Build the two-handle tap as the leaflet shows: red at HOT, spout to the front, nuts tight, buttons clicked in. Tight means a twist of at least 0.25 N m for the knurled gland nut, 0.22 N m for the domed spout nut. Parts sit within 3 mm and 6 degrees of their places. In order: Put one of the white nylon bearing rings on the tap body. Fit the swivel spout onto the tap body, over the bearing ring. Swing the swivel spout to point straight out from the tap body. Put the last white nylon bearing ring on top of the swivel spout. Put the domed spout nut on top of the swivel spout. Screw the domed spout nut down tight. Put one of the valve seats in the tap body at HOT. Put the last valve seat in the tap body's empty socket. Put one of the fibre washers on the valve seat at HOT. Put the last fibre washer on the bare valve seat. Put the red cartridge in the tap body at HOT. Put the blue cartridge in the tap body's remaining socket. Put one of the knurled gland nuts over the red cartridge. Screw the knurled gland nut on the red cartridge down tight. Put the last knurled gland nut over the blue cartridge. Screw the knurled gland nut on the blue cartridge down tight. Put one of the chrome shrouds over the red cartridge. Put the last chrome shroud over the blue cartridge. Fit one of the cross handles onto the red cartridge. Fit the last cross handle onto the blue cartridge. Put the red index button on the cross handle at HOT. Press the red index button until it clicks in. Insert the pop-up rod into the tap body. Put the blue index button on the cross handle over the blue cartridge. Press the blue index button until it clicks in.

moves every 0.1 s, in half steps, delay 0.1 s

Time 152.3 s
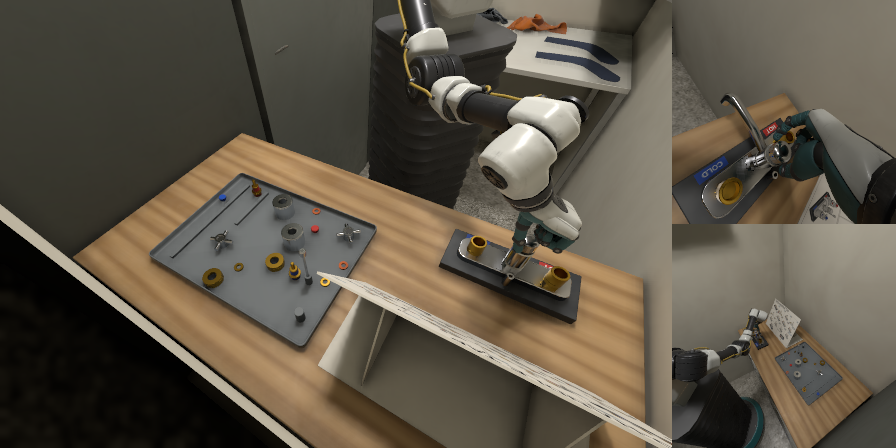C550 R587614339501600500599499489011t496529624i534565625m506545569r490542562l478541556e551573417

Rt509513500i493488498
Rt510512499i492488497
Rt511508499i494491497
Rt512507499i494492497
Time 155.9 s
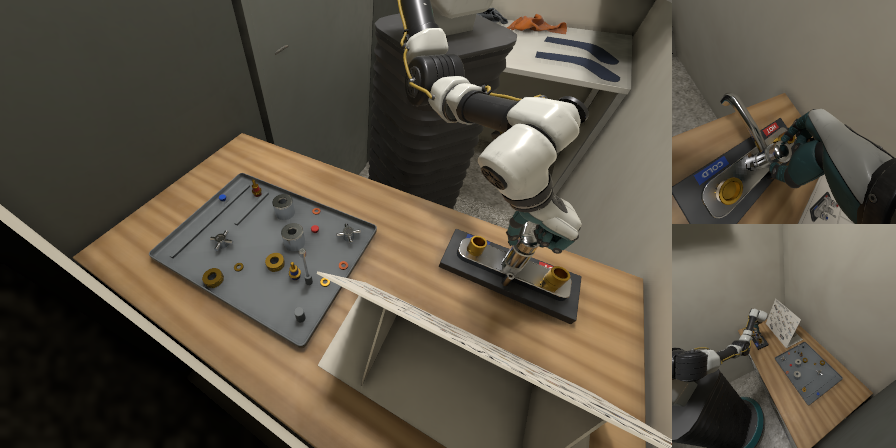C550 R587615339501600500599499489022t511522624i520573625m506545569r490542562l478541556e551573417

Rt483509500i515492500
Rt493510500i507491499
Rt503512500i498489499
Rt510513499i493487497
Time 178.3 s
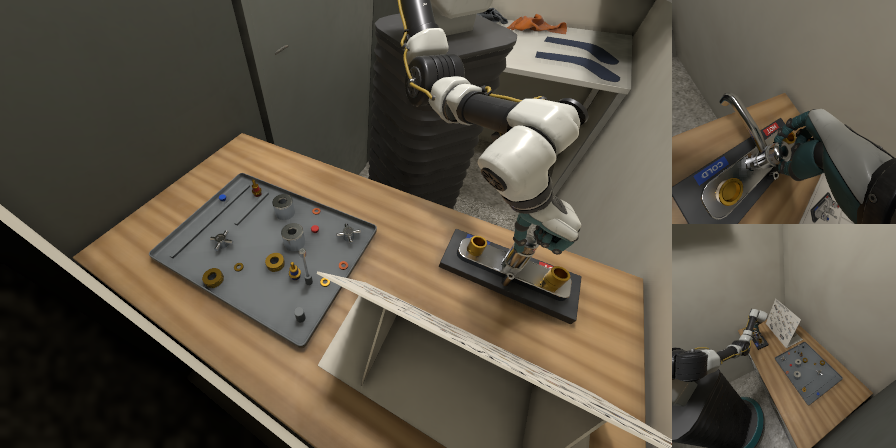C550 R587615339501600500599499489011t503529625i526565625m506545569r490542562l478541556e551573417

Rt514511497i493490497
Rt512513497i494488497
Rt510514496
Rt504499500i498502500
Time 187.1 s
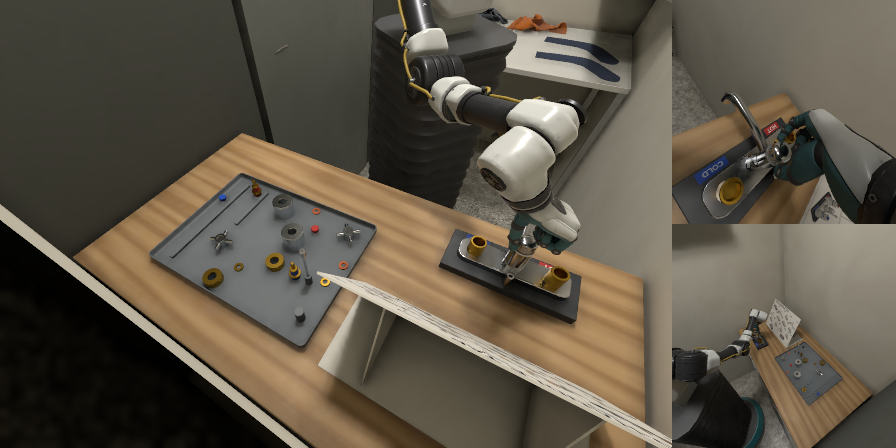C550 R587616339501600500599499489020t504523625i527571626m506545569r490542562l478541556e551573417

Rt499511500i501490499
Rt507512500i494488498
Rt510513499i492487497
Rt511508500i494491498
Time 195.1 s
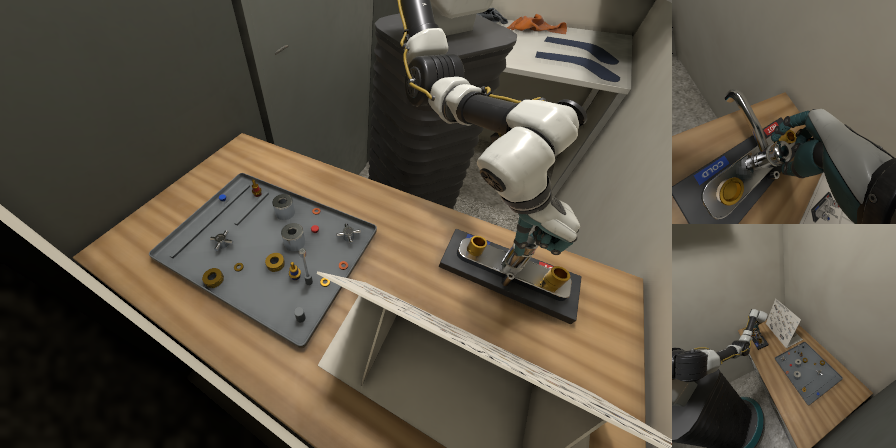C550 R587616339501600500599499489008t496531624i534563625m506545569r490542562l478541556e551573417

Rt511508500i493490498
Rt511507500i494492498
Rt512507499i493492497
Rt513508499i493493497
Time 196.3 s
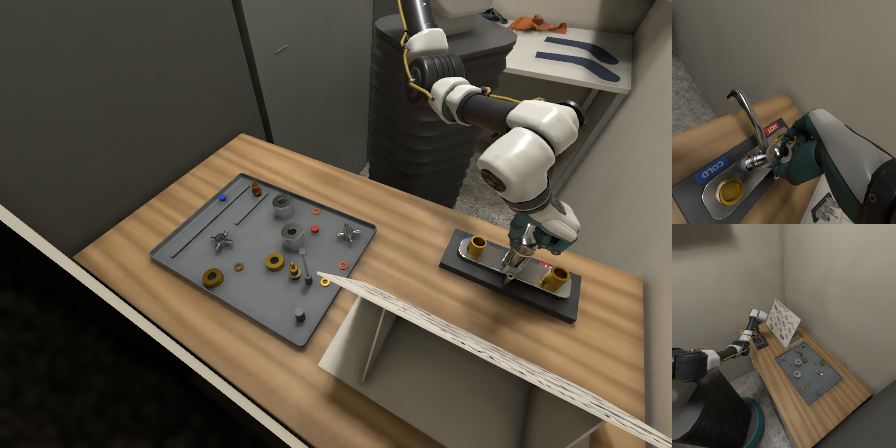C550 R587616340501600500599499489018t515524625i515570625m506545569r490542562l478541556e551573417

Rt499497500i502503500
Rt490499500i509501500
Rt483504500i516496500
Rt482508500i517492500
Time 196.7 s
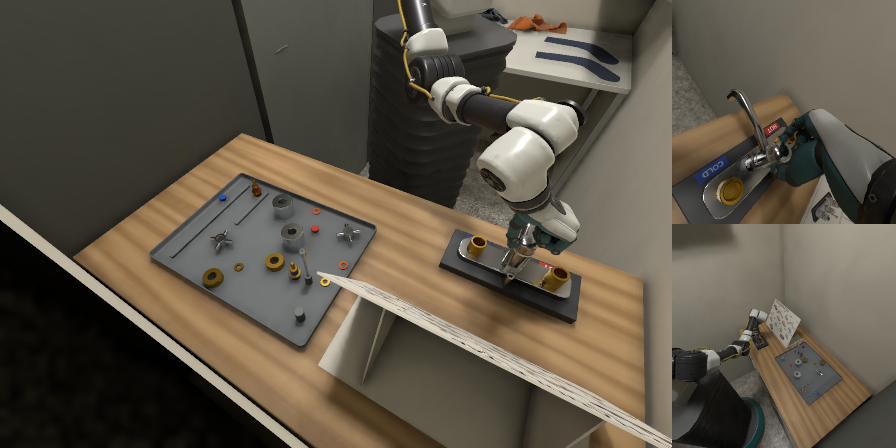C550 R587616340501600500599499489021t507522625i524572626m506545569r490542562l478541556e551573417

Rt489510499i510491499
Rt499511500i501490499
Rt507513499i494488497
Rt510513499i492488497
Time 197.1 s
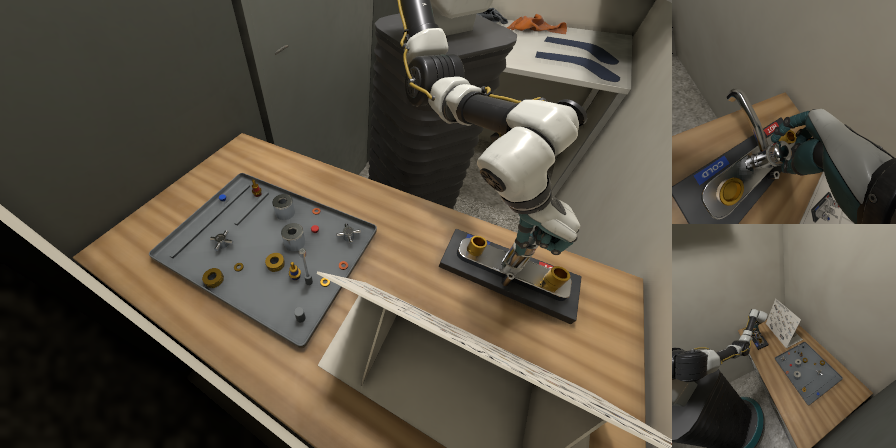C550 R587616339500600500599500489006t498532625i533562625m506545569r490542562l478541556e551573417

Rt511508500i494491498
Rt511507499i494492497
Rt512507499i493492497
Rt513507498i492493496
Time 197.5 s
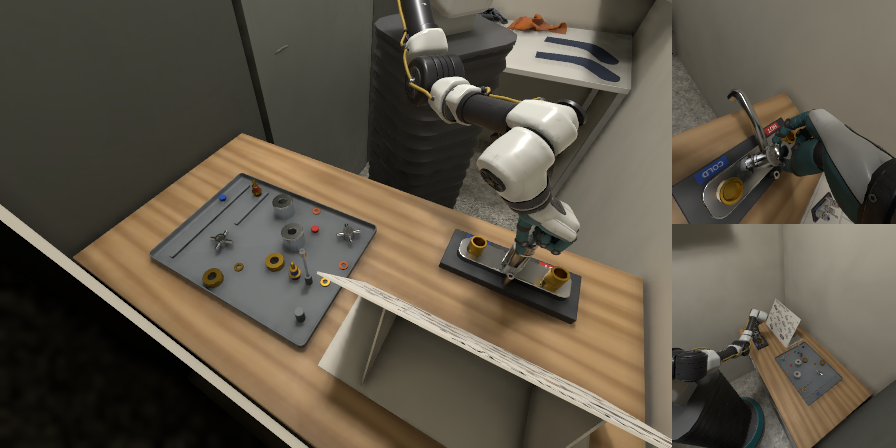C550 R587616340501600500599499489006t500532625i530562625m506545569r490542562l478541556e551573417

Rt515508498i492493497
R501496502t516509497i492492497
Rt515510497i492491497
Rt515512497
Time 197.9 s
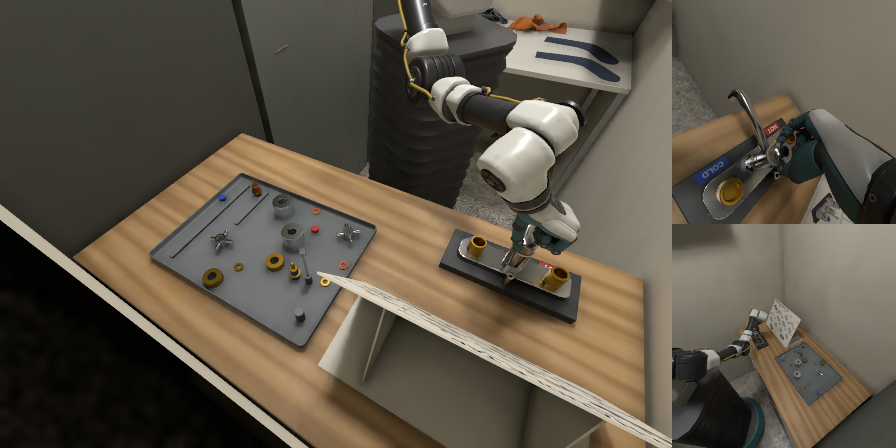C550 R587616340501600500599499490014t507527624i520567625m506545569r490542562l478541556e551573417

Ri496489497
Rt508510498i498491498
Rt508502499i498499499
Rt508495500i498505500
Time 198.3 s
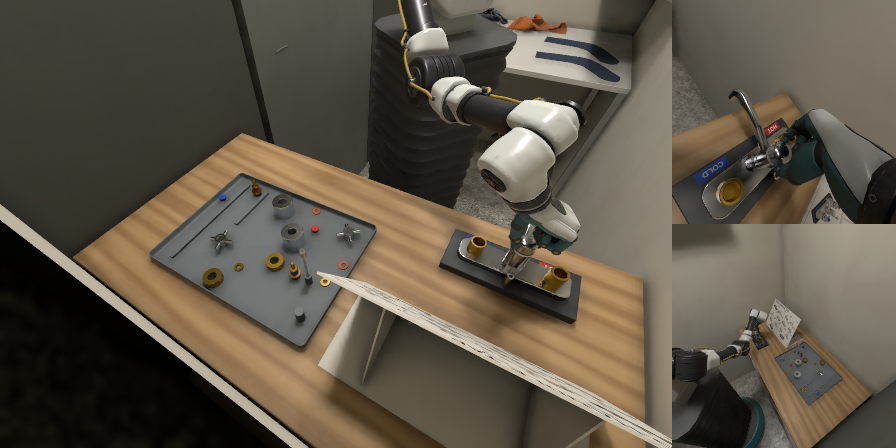C550 R587616340501600500599499490016t510526624i516568625m506545569r490542562l478541556e551573417

Rt506496500
hold
Rt499498500
Ri501501500
Rt500501500i501500500
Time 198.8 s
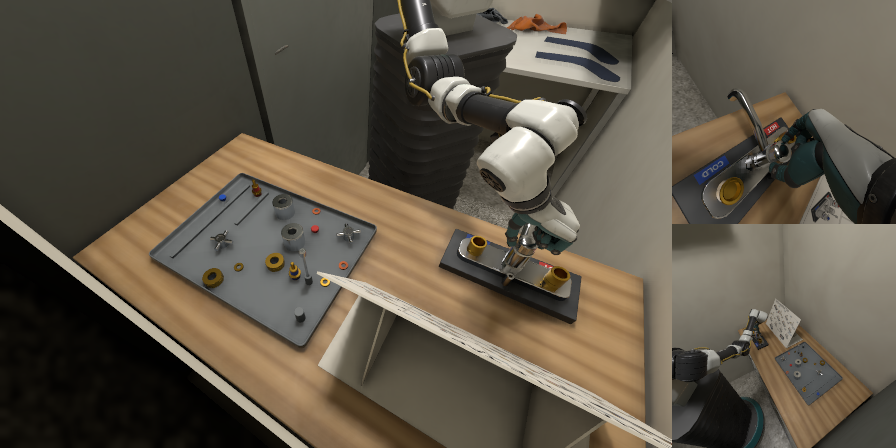C550 R587616339501600500599499489023t516521624i515573625m506545569r490542562l478541556e551573417

Rt499500500m500500502r500499501
Rm500499505r500500502l500500502
hold
R501498504t499504500i500495500r500499503l501498503
hold
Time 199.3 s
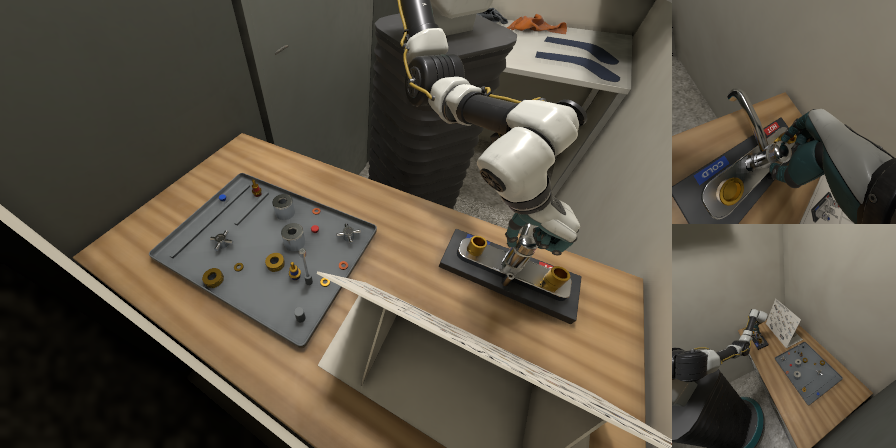C550 R587616339501600500599499489022t516521624i515573625m506544574r490542564l478541558e551573417

Rt500504500i500495500
R501498502
Rt501513497i502486496m500500498r500500499l500500499
Rt502525492i503475491m500500497r500500497l500500497
Rt502530489i504470488m500500497
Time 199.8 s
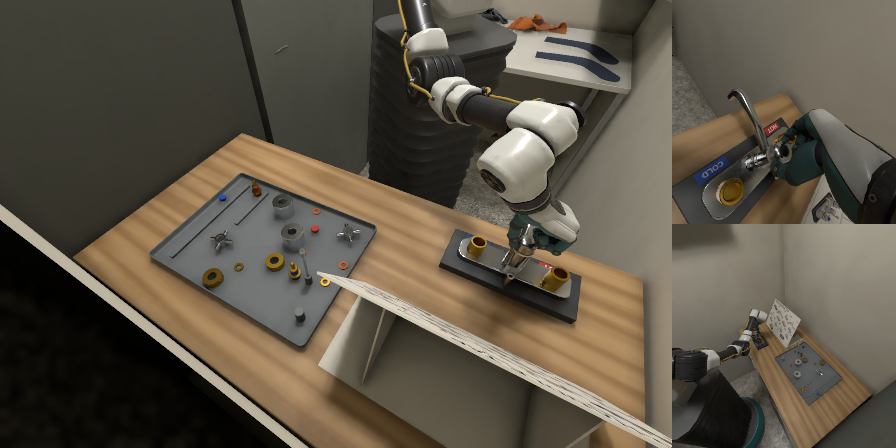C550 R587616339501600500599499489016t516525624i516569625m506544573r490540565l479539559e551573417

Rm500500497r500500497l501500497
Rt502529489i505471489m500500497r500500497l501501497
Rm500500497
R501496504500502500500m500500497r500500497l500500498
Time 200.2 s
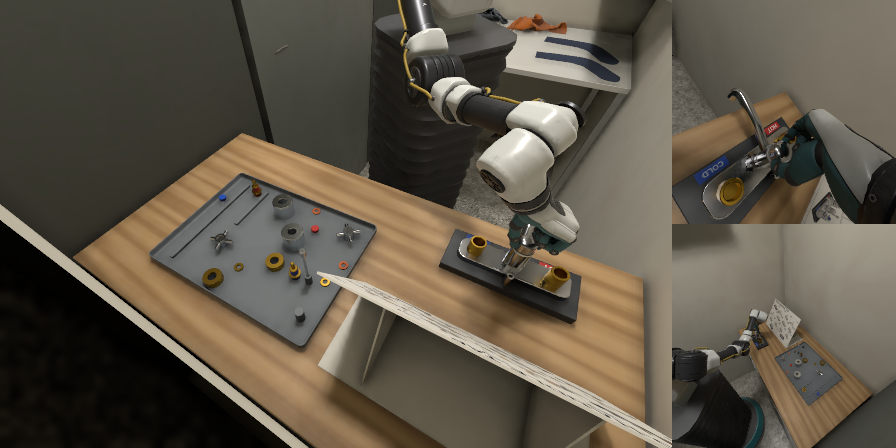C550 R587616339501600500599499489014t516526624i514568625m506544568r490540561l479540555e551573417

R501496504500510500500i505470489m500500497l500500498
R501496504500518500500m500500497r500501497l500500498
R501496504500522500500t501526491i503473490m500500497l500501498
R503494501498524501500t502523493i495478492
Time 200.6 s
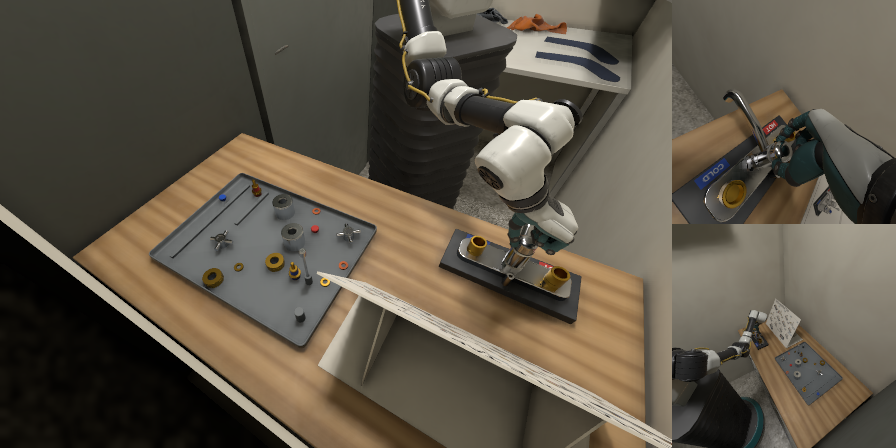C550 R587616340501600500598499481013t514527624i524566625m507544565r491541558l479540553e550575419

R503494501498524501500t505526491i496475490m500501498r499501499l500501499
R501494497498524501500t508529489i499472488r499501499l500501499
R498494494498524501500t509529489i501473489
R501496497500522500500t509529489r500501499
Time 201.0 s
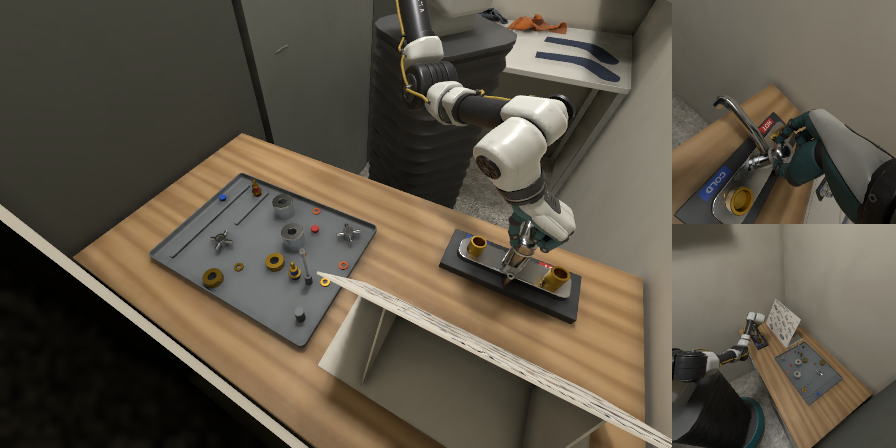C550 R587616340500600500594500465010t513528623i529562624m506545563r490542557l478541551e550579423

R502494499498516501500t509529489i492476489
R497494492498512501500t510530489i501475490
R494494489498510501500i504477491
R501498502500498500500
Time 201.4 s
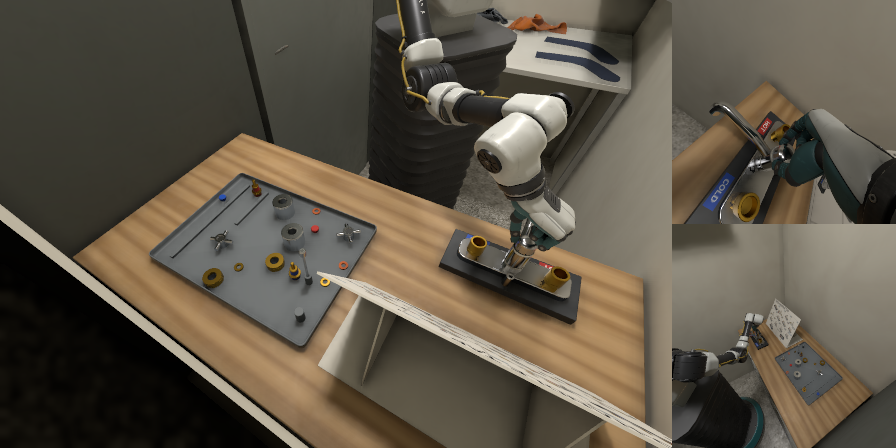C550 R587616341501600500590500456012t516527624i520564625m507545563r490543556l478541551e551582425

Ri500475489
R500498500t502528489i503473489
Rt494515494
hold
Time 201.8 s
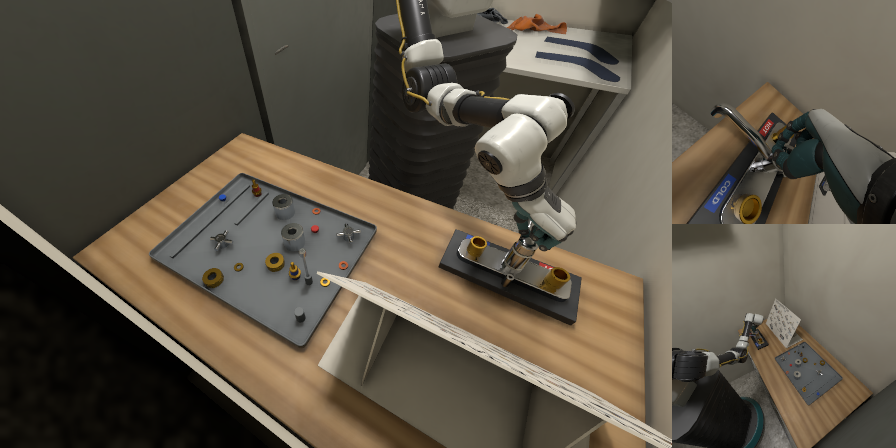C550 R588617341501600501591499458000t526547618i522552621m507545563r490543556l478541551e551582425

Rt493510496i499483492
Rt494511495i500482491
Rt490486506i495509503m500500503r500500502l500500502
Rt491490506i497505503m500499512r500498510l501498509
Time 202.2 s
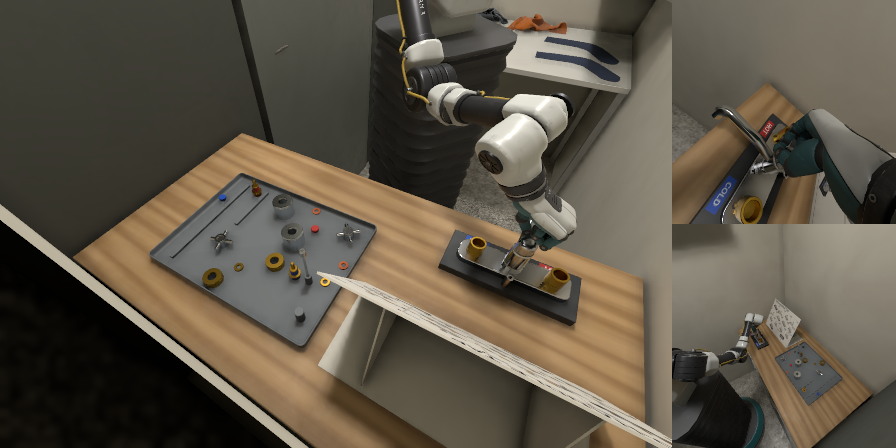C550 R589617342501600501591499458000t524548618i518553623m507545563r490543556l478541551e551582425

R501498502500500500500t491492505
Rt493498503i500499501
Rt494500501i500502500
Rt495502501
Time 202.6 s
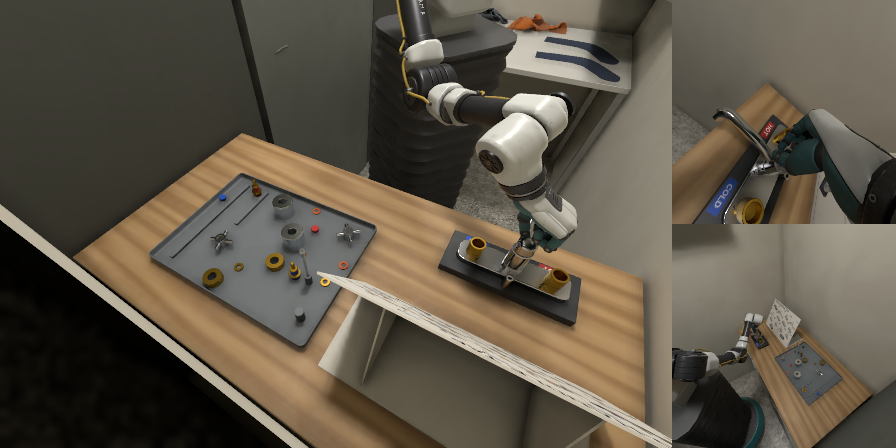C550 R589617342502600501590499457000t520541624i516557626m507544574r490541566l479539560e552582426

Rt496507497i501490497m500500499r500500499l500500499
Rt497518492i503478492m500500497r500500497l500500497
R503496501500500500500t499527485i505470485
Rm500500497r500500497l501500497
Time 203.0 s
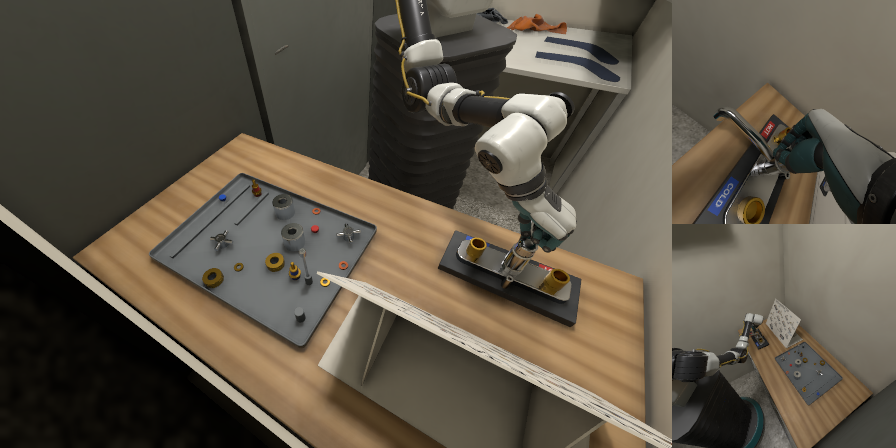C550 R589617342502600501590499457000t520544623i516553624m507544573r490541564l479539558e552582426

R501496502t499524486i505475486m500500497r500500497l501501498
Rt499523487i505476487m500500497l501501498
Rt499522487m500500497r500500497l500500498
Rt499520488i505478488l500500498
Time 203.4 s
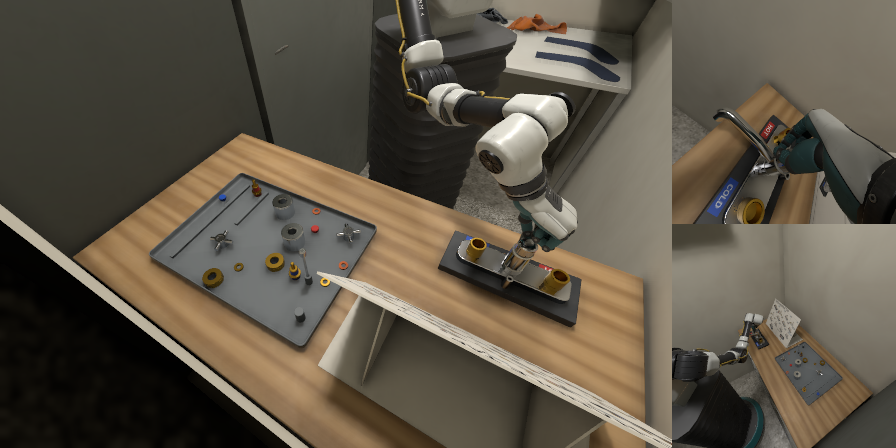C550 R589617342502600501590499457000t521546622i517553624m507544569r490541561l479540555e552582426

Rt497507494i502490494m500499500r500500501l501500500
Rt496484500i499511501m500499503r500500504l500500502
Rt495471502i497525503m500499504l500499506
Rt496472502i498525503m500499504
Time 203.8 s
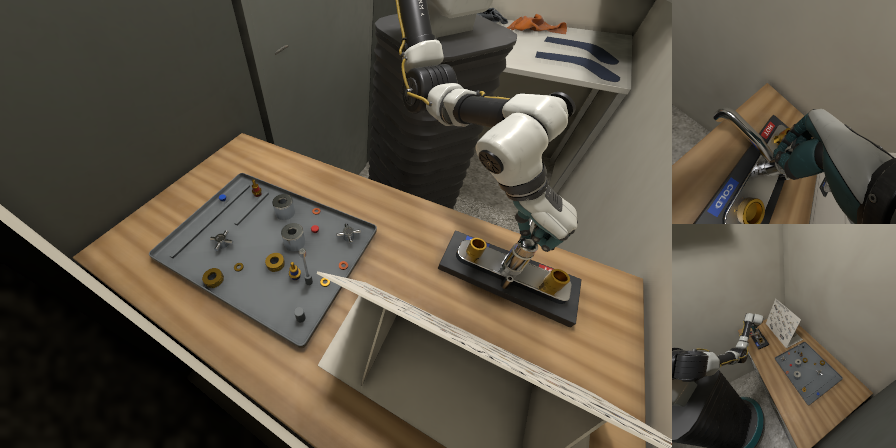C550 R589617342502600501590499457005t518533622i516563625m507543571r490540563l479540557e552582426

Rt497480501m500500502r500500502l500499502
Rt499494500i500505500m500500502r500500502l500500501
Rt499500501i500501500m500501502r500500502
Ri500499500
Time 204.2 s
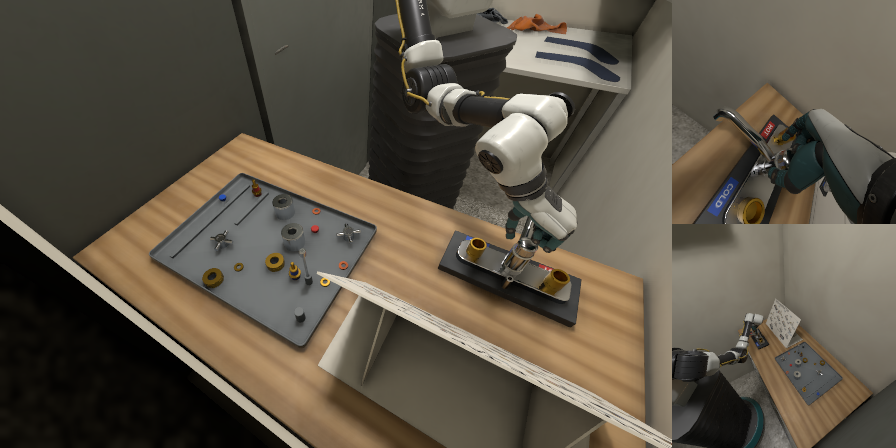C550 R589617342502600501590499457031t516515623i515579626m507543573r490540565l479539559e552582426

Rt500502501i500498500
R501496502500498500500t500502500
R495496498498492501500i500498499
R491496493499486503500
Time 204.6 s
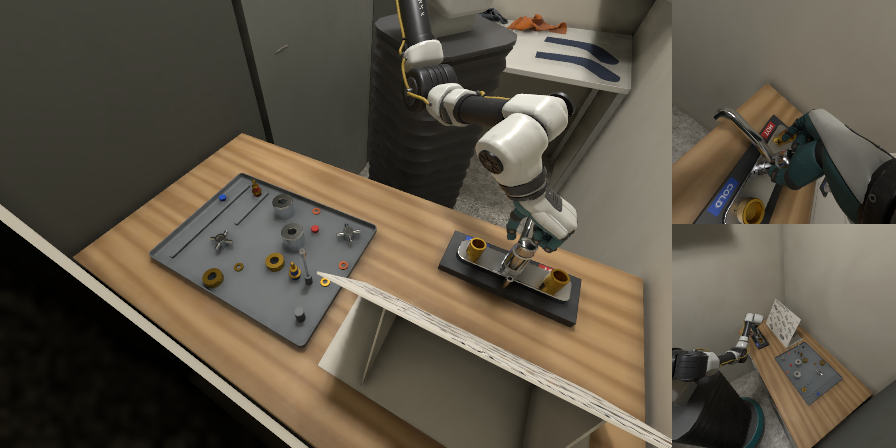C550 R588616341501600501591499459027t515517624i515576626m507543574r490540566l479539560e551582425

R491496493499478503500
R494494496498470501500
R495494498498468501500t499501500i500499500
R497494497498470501500
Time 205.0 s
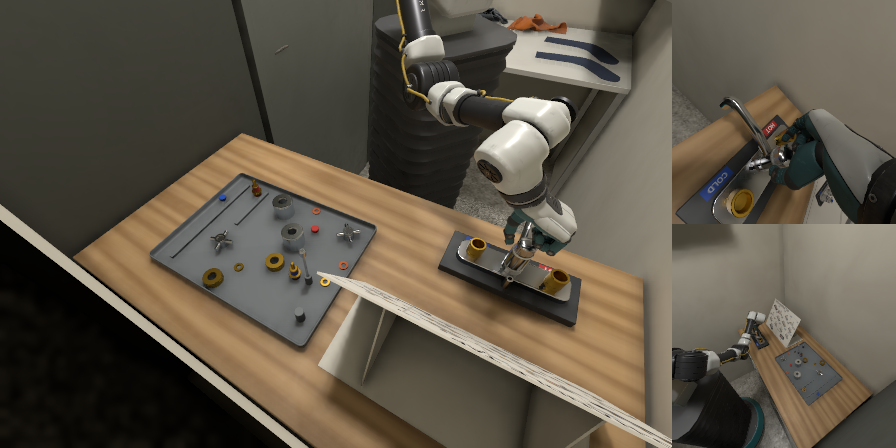C550 R587616340500600500597500474027t515518624i515576625m507543574r490540566l479539560e551578421

R497494499500476500500
R498494501500484500500
R501494502500492500500
R501496502
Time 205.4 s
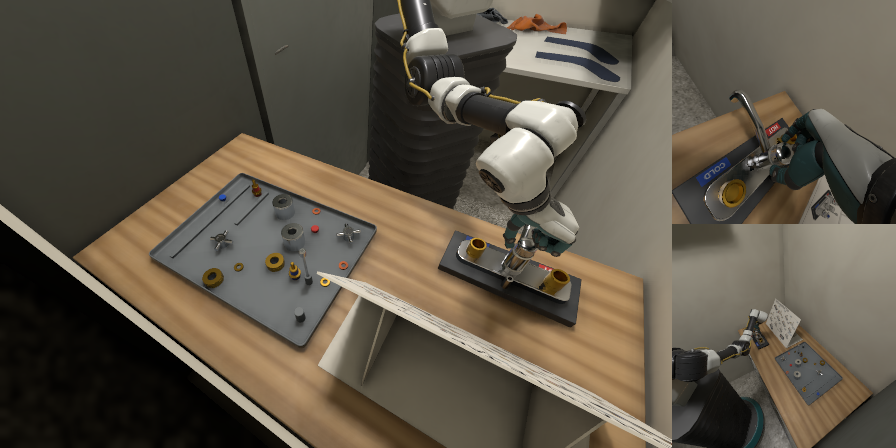C550 R586616339500600500599500489026t515518624i515575625m507543574r490540566l479539560e551573417

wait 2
Ri500499500
Rt500504500i500495500
hold
Ri500495500
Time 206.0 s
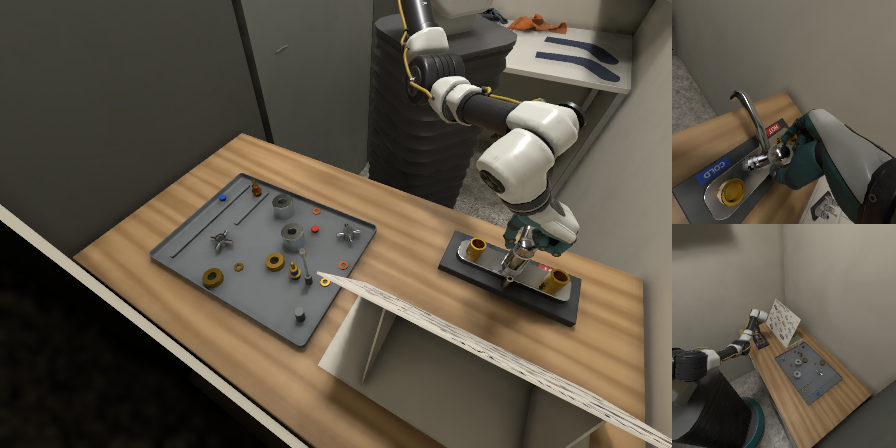C550 R586616339500600500599500490024t515519624i515573625m507543574r490540566l479539560e551573416

Rt500503500i500495500
Rt500503500i500495500
Rt500503501i500499500
Rt501500500i500498499
Rt501505499i501492498m500500499r500500499l500500499
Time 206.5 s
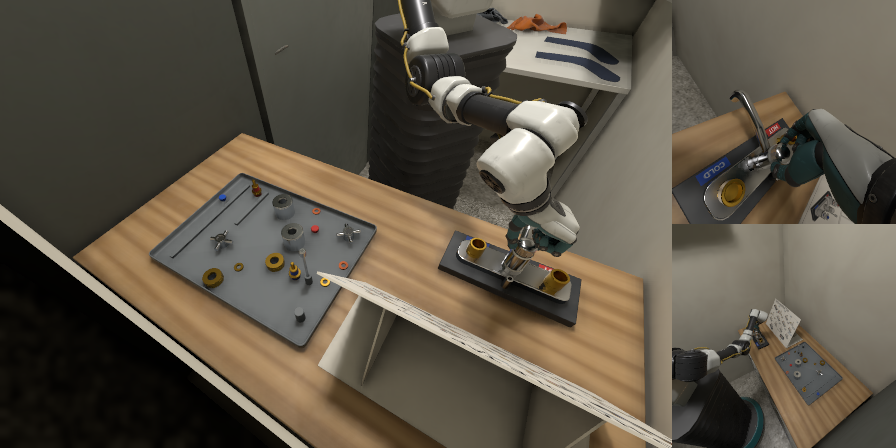C550 R586616339500600500599500489017t515524624i515568625m507543574r490540565l479539559e551573416

Rt501511497i502487497m500500497r500500497l501500497
Rt500513497i502485496
Rm500500497r500500497
Rt500513497i502485496m500500497r500500497l501500497
Rm500500497
Rm500500497r500500497
